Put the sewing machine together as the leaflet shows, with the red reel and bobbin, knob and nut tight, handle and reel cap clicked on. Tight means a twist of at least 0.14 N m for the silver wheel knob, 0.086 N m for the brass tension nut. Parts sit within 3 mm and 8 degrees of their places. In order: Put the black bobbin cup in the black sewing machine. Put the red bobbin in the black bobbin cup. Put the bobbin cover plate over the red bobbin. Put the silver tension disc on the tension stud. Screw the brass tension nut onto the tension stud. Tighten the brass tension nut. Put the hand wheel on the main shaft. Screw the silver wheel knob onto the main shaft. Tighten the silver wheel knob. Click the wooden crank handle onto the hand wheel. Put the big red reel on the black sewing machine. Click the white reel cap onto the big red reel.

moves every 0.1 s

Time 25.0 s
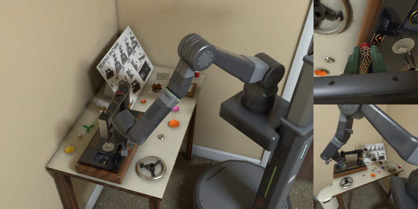C542 R464780493497595532400498497019e531662495

R449500482495517501500
R452505490493519501500
R461509497493516501500
R472510501493512501500
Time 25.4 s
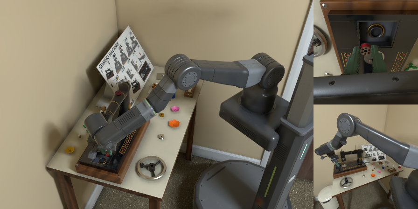C542 R444782488505597524403499523019e520683496

R485508502495507501500
R495506501498503500500
R499503500
hold
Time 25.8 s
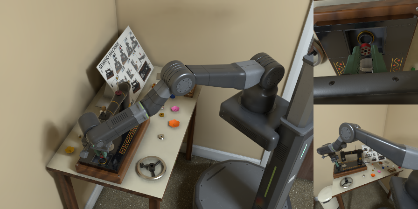C542 R440785488506598520404500529019e517689498

R501499501
hold
hold
R501502500
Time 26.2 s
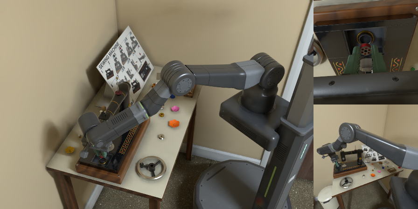C542 R439785488506598520404500529019e517689498

R501505500
R501509500
R501511501
R502511501
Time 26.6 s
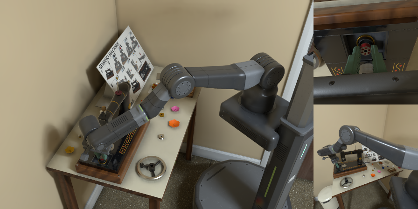C542 R439790488506598520404500529019e517692498

R501508500
R501505500
R501503500
hold
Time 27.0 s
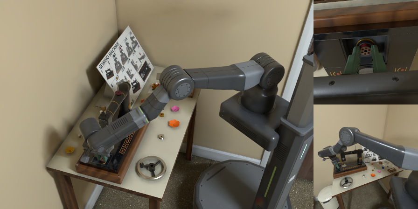C542 R439792488506598520404500529019e516694498

hold
R501499501
hold
R501499501500501500511
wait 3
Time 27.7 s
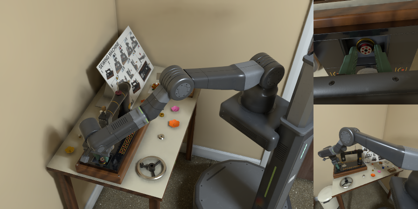C542 R439792488506598520405500530030e516694498

R501498500
R501495500
R501490500
R499482501500500501500
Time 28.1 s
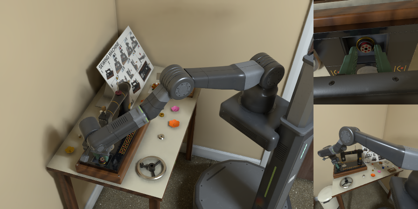C542 R439790488506598520405500530030e517693498

R496476502499500502500
R486472505498501503500
R475471509497501505500
R465472518495501507500
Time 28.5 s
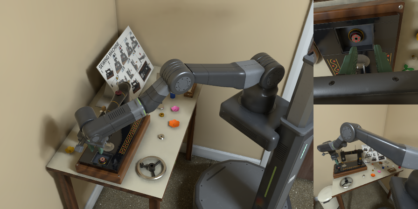C542 R433779490502599517405496531030e516689501

R461474527494501508500
R464476538495499506500
R472477547496497504500
R485479555496494501500
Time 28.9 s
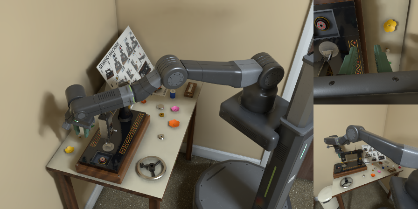C542 R418769503494599510405491531030e511691512

R497480559497492499500
R509482561499492496500
R518484561500491494500
R525487559500490493500
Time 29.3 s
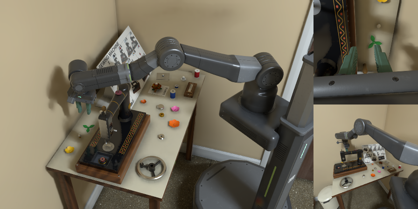C542 R418761529496600506402495520030e511680528

R530489558500491492500
R534491557500492492500
R537494556501492492500
R540497554501493493500
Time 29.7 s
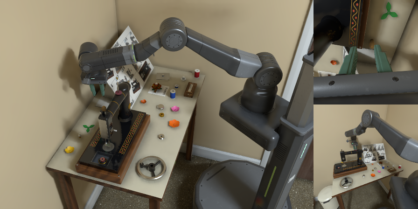C542 R433757558508599506400508505030e515668541

R540500553500494494500
R540503553500495496500
R540508552500496497500
R540511551
